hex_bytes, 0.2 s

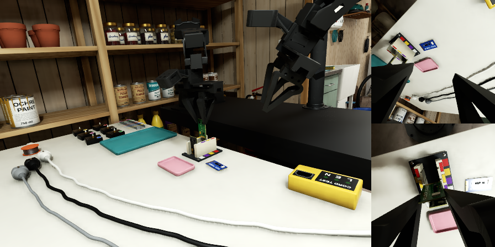R 26 150 585, 0 100 0, 63 -1 -77, 27. L 149 85 430, -49 83 25, -24 15 -96, 46. Camera 248, -2 26 97, 100 9 0

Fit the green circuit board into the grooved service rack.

80480A8027FB7FB80ABE18068008008008008004CC
